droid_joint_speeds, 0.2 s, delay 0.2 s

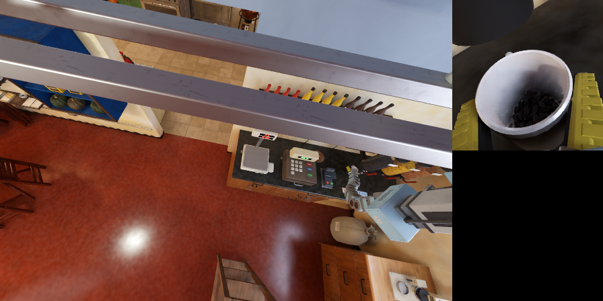R joints 39 5 -21 9 35 -6 -89, 785 127 933, 84 29 -47, 33 -95 0, 92. Torso joints 513. Base. Camera -987 552 2621, 27 30 -91, 86 -50 9

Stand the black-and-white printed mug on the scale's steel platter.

[0.00, 0.01, 0.00, -0.01, 0.01, 0.01, 0.00, 0.00, 0.000, 0.000, 0.000, 0.00]
